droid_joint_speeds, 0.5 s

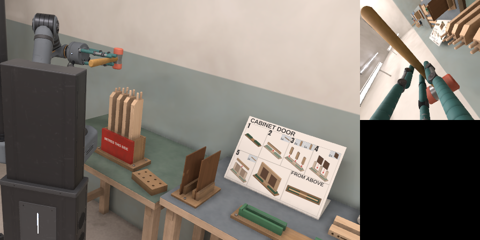R joints -65 49 29 102 -130 145 -17, 422 -44 1197, -19 -98 3, -8 -1 -100, 32. Torso joints 707. Base. Camera -1057 -493 1503, 94 7 -34, 12 -99 12

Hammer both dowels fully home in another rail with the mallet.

[-0.02, 0.26, -0.33, 0.47, 0.16, -0.49, 0.44, 0.99, 0.000, 0.000, 0.000, 0.000]
